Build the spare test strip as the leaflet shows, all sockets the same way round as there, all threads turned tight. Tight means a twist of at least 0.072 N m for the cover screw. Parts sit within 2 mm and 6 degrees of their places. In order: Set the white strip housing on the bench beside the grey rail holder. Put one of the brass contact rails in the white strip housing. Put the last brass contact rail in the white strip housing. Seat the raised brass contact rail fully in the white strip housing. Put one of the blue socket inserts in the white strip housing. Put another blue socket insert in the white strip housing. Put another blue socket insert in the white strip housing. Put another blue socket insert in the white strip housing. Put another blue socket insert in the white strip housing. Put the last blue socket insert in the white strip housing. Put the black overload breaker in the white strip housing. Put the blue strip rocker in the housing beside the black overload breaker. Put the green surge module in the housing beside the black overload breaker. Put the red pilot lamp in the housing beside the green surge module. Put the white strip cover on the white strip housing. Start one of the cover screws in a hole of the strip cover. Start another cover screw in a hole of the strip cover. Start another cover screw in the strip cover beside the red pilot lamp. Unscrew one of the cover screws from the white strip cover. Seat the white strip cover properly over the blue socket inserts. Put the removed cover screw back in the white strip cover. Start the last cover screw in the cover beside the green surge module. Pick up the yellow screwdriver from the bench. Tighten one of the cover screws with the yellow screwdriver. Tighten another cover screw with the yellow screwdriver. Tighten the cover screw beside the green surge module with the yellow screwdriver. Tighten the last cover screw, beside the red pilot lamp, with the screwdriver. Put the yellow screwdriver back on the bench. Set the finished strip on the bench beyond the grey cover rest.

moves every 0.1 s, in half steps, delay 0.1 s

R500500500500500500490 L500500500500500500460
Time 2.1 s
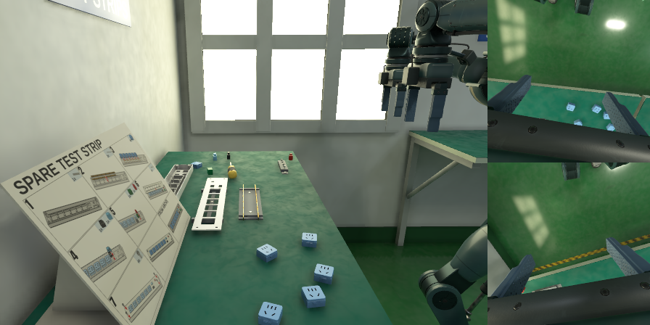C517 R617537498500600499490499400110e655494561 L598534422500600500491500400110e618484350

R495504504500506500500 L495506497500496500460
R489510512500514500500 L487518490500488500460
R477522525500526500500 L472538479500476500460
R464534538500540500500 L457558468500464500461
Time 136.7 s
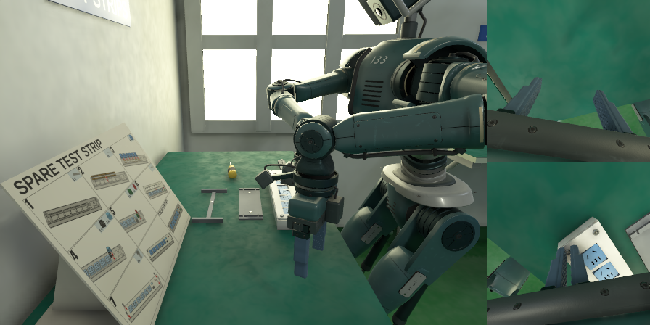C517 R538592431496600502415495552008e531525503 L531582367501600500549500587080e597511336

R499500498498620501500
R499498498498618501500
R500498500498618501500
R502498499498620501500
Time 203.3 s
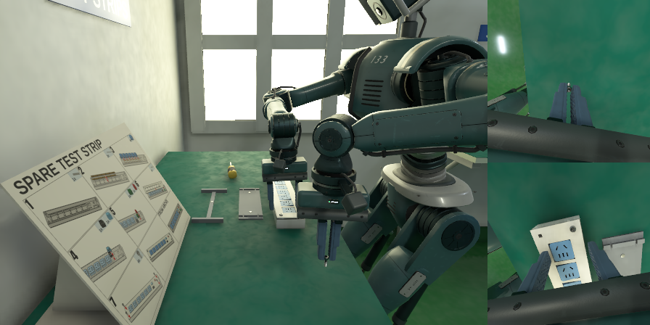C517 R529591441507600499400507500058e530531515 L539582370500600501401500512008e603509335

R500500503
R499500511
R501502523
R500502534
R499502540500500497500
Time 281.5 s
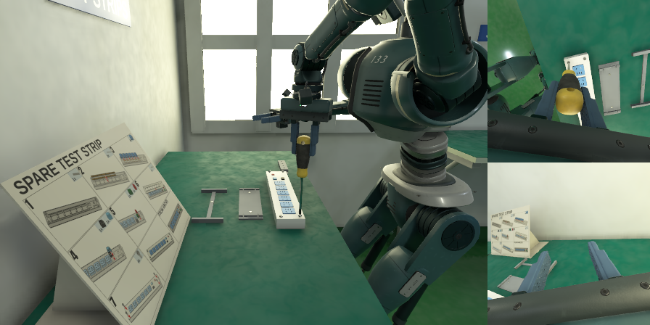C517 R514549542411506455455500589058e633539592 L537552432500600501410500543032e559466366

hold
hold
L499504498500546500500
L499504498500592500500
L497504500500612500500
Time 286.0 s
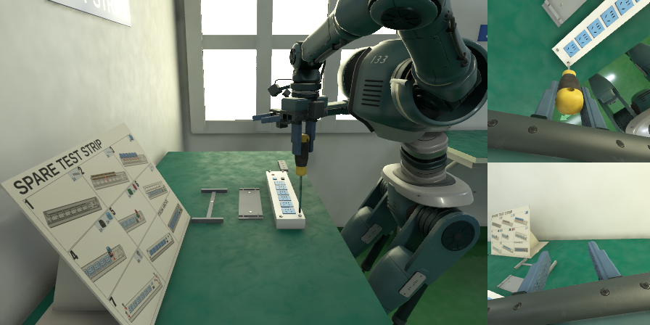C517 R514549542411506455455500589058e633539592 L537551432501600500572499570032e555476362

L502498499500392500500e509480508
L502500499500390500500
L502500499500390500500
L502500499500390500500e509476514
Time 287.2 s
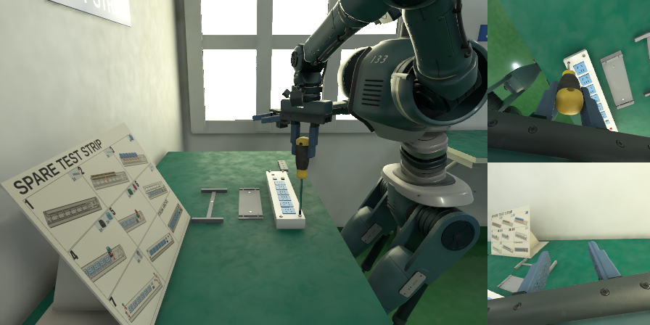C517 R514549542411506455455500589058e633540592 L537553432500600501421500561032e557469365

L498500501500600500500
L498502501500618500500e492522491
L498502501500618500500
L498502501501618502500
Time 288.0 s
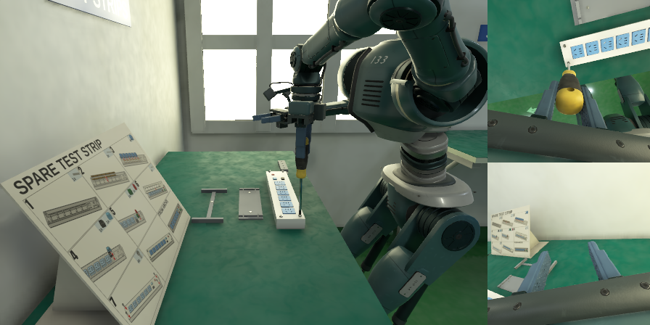C517 R514549542411506455455500589058e633539592 L537553432501600500552500585032e554477362

L500502500503556500500
L500502500501542502500
L498502501501540502500
L498502501500538500500
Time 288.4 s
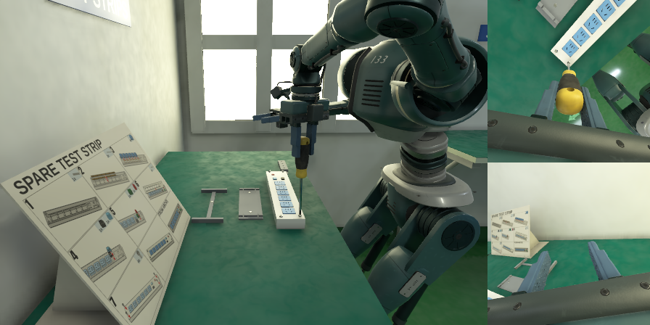C517 R514549542411506455455500589058e633539592 L537553432501600500587500549032e554479361

L498502501500544500500
L501502502501572502500e499506498
L501502502501600502500
L501502502502614499500
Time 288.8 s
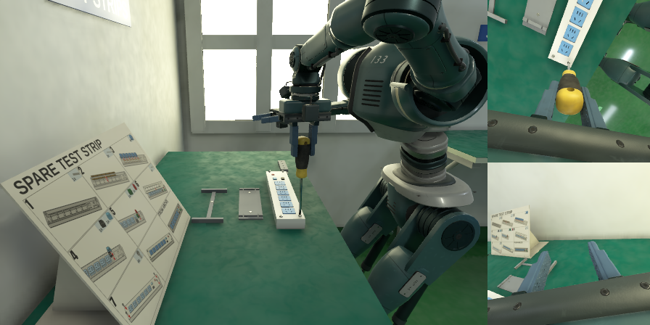C517 R514549542411506455455500589058e633539592 L537553432501600499599499512032e553481361

L500502500502618499500e498516494
L500502500502618499500
L501502502500620500500
L501502502500618500500e497512497
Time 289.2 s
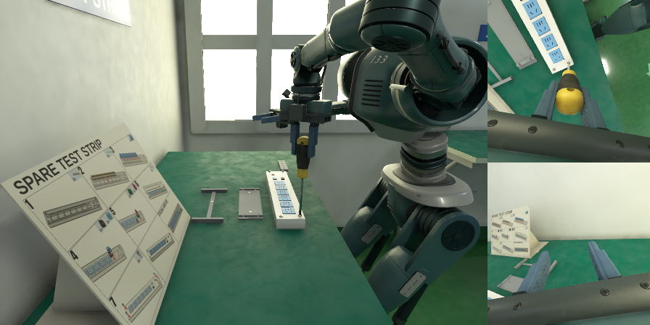C517 R514549542411506455455500589058e633539592 L537553432500600499573499432032e552484360

L502502499502618499500
L502502499502618499500e500512494
L502502499500620500500
L502502499500618500500
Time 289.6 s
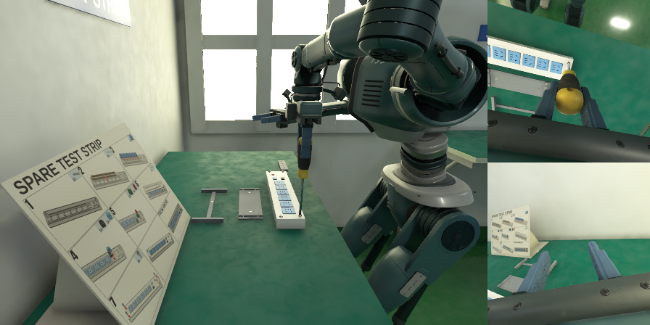C517 R514549542411506455455500589058e633539592 L537553432500600500493500400032e552487359

L500502500499606498500e497510497
L500496500500552500500
L500490500500488500500
L500490500500436500500
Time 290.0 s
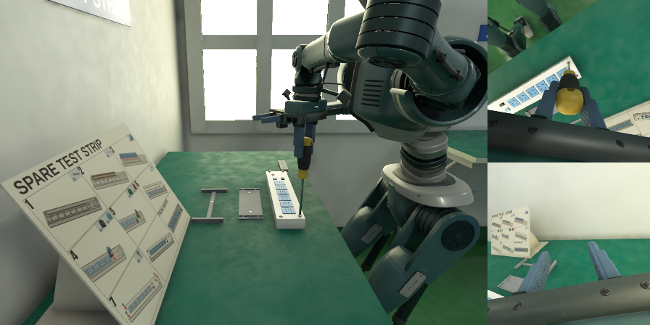C517 R514549542411506455455500589058e633540592 L537553432499600500432499426032e551489359

L498496501500404500500e503484503
L498500501500392500500
L501500502500392500500
L501500502500392500500e503486503
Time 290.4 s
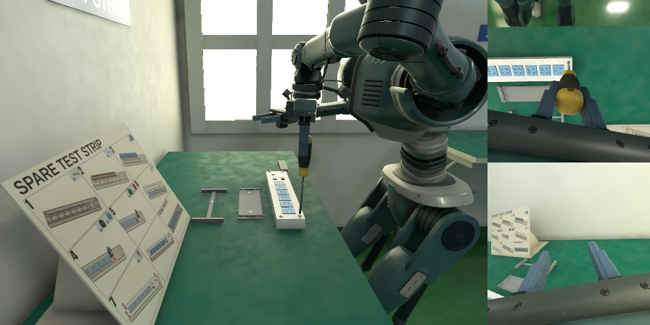C517 R514549542411506455455500589058e633539592 L537552432500600499488499401032e552486359

L498500501500392500500
L497498500500390500500
L498498501500390500500e504484502
L498498501501390502500
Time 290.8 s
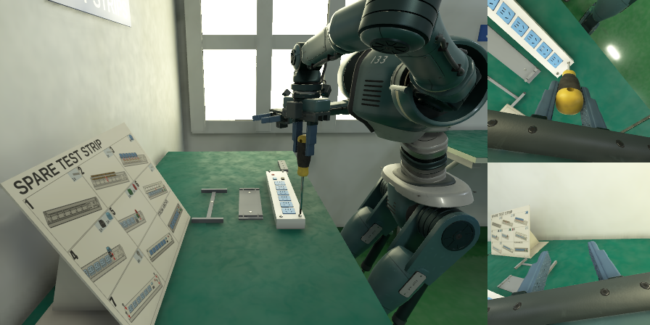C517 R514549542411506455455500589058e633539592 L537552432501600499564499423032e552484360

L499500498501392502500
L499500498500392500500e507484502
L499500498500390500500
L500500500500392500500
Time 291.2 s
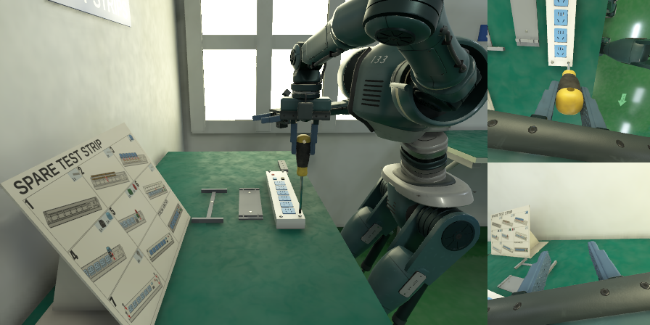C517 R514549542411506455455500589058e633540592 L537552432501600500600499494032e553481361

L500500500500392500500e507482505
L499500498500390500500
L499498498500390500500
L502498499500390500500e508478506
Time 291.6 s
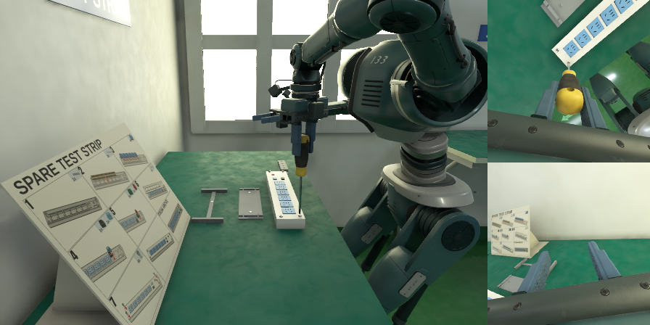C517 R514549542411506455455500589058e633539592 L537552432501600500573499568032e555477361

L502500499500392500500
L500500500500392500500
L500500500500392500500e508478509
L502498499500390500500
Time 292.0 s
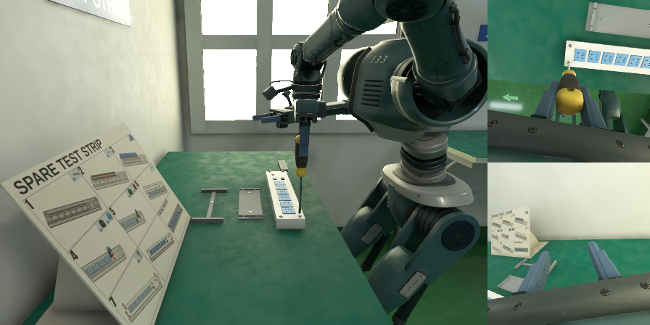C517 R514549542411506455455500589058e633540592 L537552432500600501501499600032e556473362

L502500499500394500500
L502506499500414500500
L500512500500438500500
L500508500500468500500
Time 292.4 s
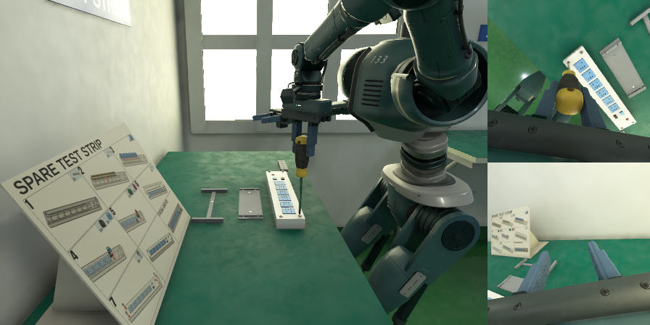C517 R514549542411506455455500589058e633540592 L537552432500600501432499573032e558469364

hold
L500502500500498500500
hold
hold
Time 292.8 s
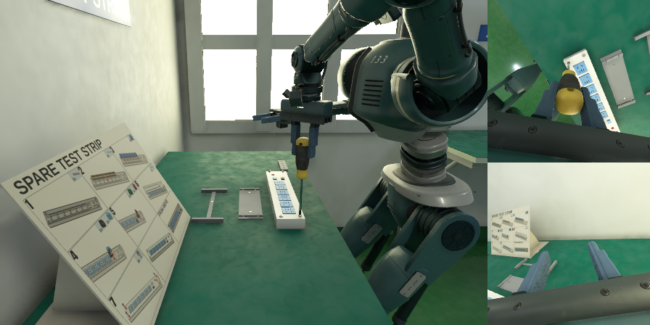C517 R514549542411506455455500589058e633539592 L537553432500600501422499562032e558469365

L500502500500552500500e496506498
L498502501500600500500
L498502501500618500500
L497502500500618500500e494524490
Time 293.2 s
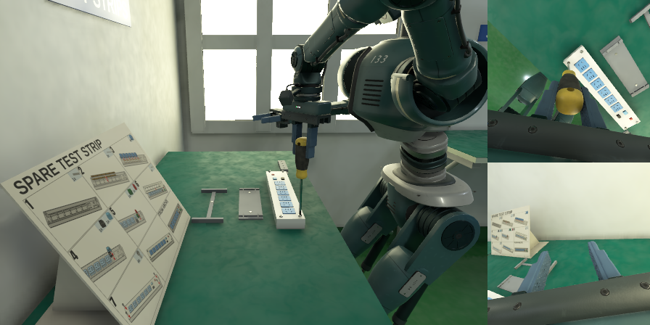C517 R514549542411506455455500589058e633539592 L537553432500600500449500586032e557470364

L497502500500620500500
L498502501501620502500e494520492
L500502500501620502500
L498502501500620500500
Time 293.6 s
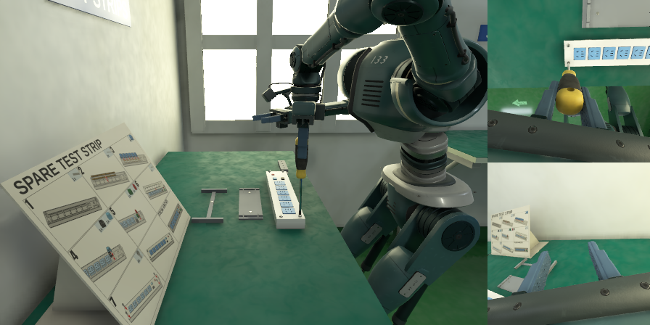C517 R514549542411506455455500589058e633539592 L537553432501600500534500594032e555475363

L498502501500618500500e493518495
L498502501502618499500
L501502502502620499500e495516497
L501502502502618499500
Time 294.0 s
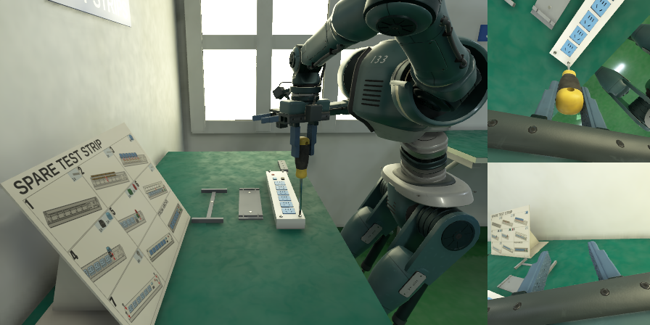C517 R514549542411506455455500589058e633540592 L537553432501600499594499533032e553479362

L501502502500618500500e495516494
L503502500502620499500
L502502499502618499500e498516494
L502502499502618499500
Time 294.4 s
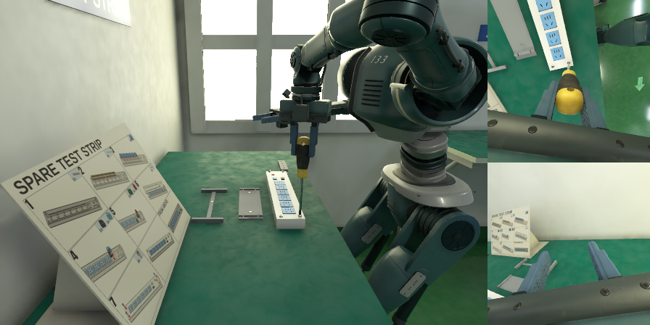C517 R514549542411506455455500589058e633539592 L537553433500600499585499447032e552482361

L502502499502618499500e499514496
L502502499500620500500
L502502499500618500500
L500502500499618498500e496514498
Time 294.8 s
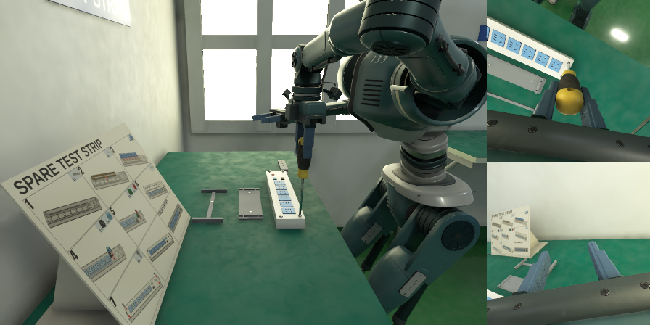C517 R514549542411506455455500589058e633540592 L537553432500600499514499401032e552485360

L500502500499618498500
L502502499500608500500e500510497
L502496499500554500500
L500490500500488500500
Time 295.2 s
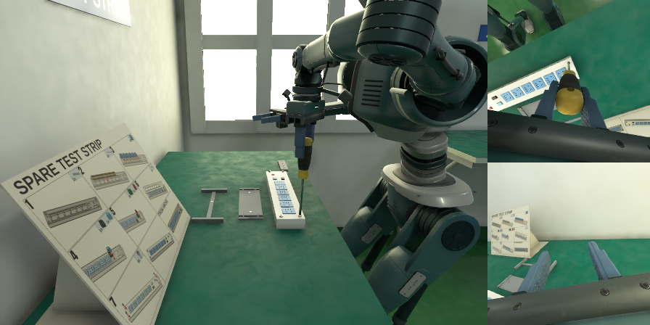C517 R514549542411506455455500589058e633539592 L537553432499600500434499424032e552488359

L500490500500434500500
L498496501500404500500e503486503
L498500501500394500500
L500500503500392500500
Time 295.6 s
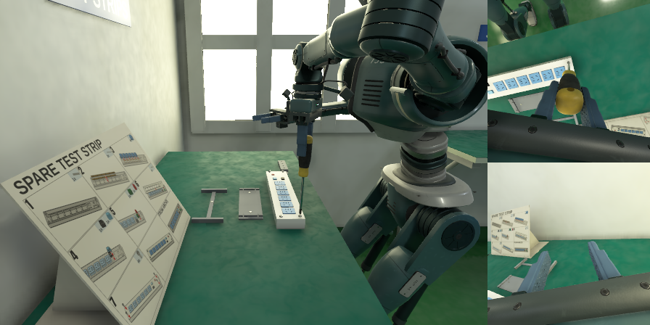C517 R514549542411506455455500589058e633540592 L537552432499600499466499406032e552487359

L500498503500390500500e501484504
L500498500500390500500
L499500498501392502500e507484502
L497500500501392502500
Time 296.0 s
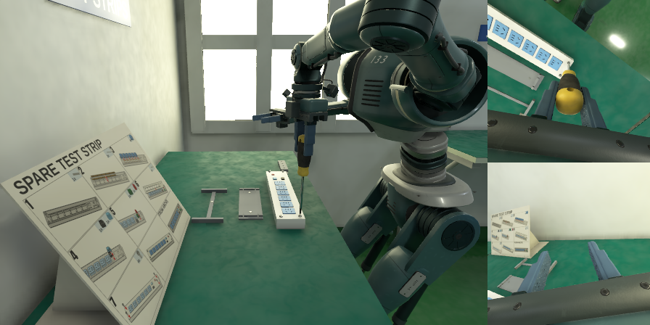C517 R514549542411506455455500589058e633539592 L537552432500600499545499411032e552484360

L498500501500390500500
L498500501500390500500e504482505
L499500498500390500500
L499498498500390500500
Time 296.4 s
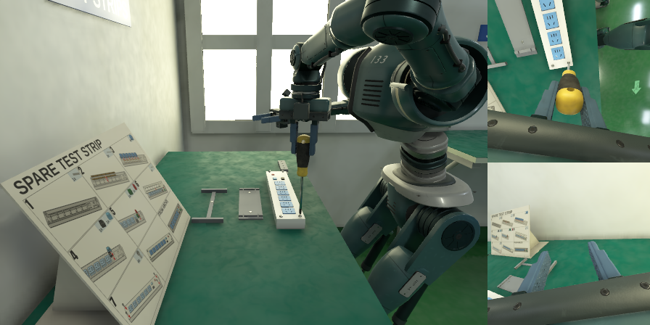C517 R514549542411506455455500589058e633539592 L537552433501600500596499471032e553480361

L500498500500392500500e508482504
L500500500500392500500
L500500500500392500500
L499500498500392500500e508480504
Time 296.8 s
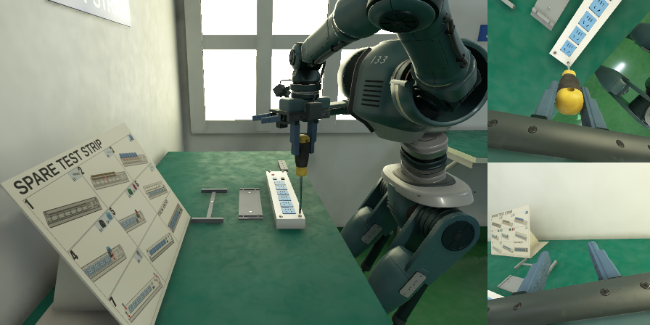C517 R514549542411506455455500589058e633540592 L537552432501600500586499551032e555477362

L500500497500392500500
L502498499498390501500
L502500499498390501500e508478509
L500500500500392500500
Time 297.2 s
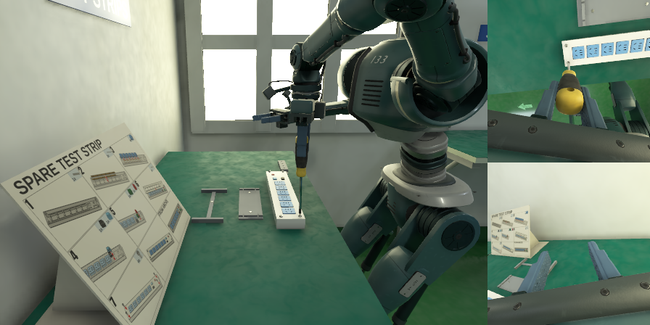C517 R514549542411506455455500589058e633539592 L537552432501600501522499598032e556473363

L500498500500392500500
L502500499500394500500e509476511
L502506499500412500500
L500510500500438500500e494508500
